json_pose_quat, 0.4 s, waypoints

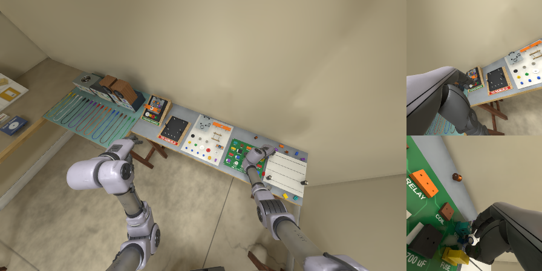R 457 -472 35, -29 -51 -81, 79 -61 10, 22, tips 14 29 124, 22 66 125, 5 66 125, -11 40 66, -27 38 59. L 428 264 373, 7 6 -100, -99 15 -6, 96, tips 15 12 123, 26 -105 124, 5 -106 125, -16 -106 122, -40 -102 103. Base. Head -6 64. Camera 221 -6 930, 43 -4 -90, -10 -100 0
{"right": {"position": [0.457, -0.472, 0.035], "rotation": [0.176, 0.860, 0.407, -0.252], "gripper": 0.022, "thumb": [0.014, 0.029, 0.124], "index": [0.022, 0.066, 0.125], "middle": [0.005, 0.066, 0.125], "ring": [-0.011, 0.040, 0.066], "little": [-0.027, 0.038, 0.059]}, "left": {"position": [0.428, 0.264, 0.373], "rotation": [0.045, -0.651, 0.758, 0.002], "gripper": 0.096, "thumb": [0.015, 0.012, 0.123], "index": [0.026, -0.105, 0.124], "middle": [0.005, -0.106, 0.125], "ring": [-0.016, -0.106, 0.122], "little": [-0.040, -0.102, 0.103]}, "base": [0.000, 0.000, 0.000], "head": [-0.099, 1.122]}

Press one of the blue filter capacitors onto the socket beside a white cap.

{"right": {"position": [0.455, -0.471, 0.029], "rotation": [0.176, 0.860, 0.408, -0.252], "gripper": 0.023, "thumb": [0.016, 0.028, 0.125], "ring": [-0.012, 0.041, 0.066]}, "left": {"position": [0.428, 0.265, 0.373]}}
